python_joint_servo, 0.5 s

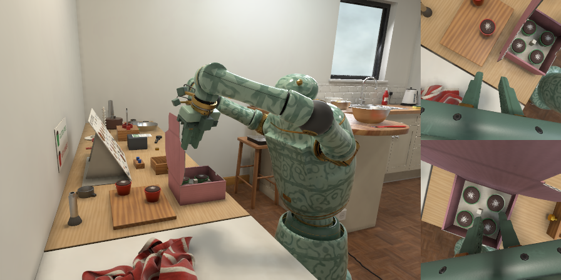R joints 135 20 -89 82 -109 104 0, 625 -45 199, 24 18 -95, 52 -85 -3, 26. L joints 142 31 -103 59 -88 106 -75, 686 196 248, 16 -36 -92, -94 -33 -4, 27. Torso joints 115. Base. Camera 908 947 448, -35 -91 -23, -94 35 3
right.servo_j([2.358, 0.353, -1.559, 1.431, -1.907, 1.814, -0.002])
right.gripper.move(0.026)
left.servo_j([2.481, 0.533, -1.795, 1.021, -1.544, 1.850, -1.312])
left.gripper.move(0.027)
torso.move(0.115)
base.move(0.000, 0.000, 0.000)

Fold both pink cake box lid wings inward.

right.servo_j([2.425, 0.316, -1.628, 1.123, -1.768, 1.972, -0.681])
left.servo_j([2.422, 0.299, -1.827, 0.652, -1.495, 2.074, -1.827])
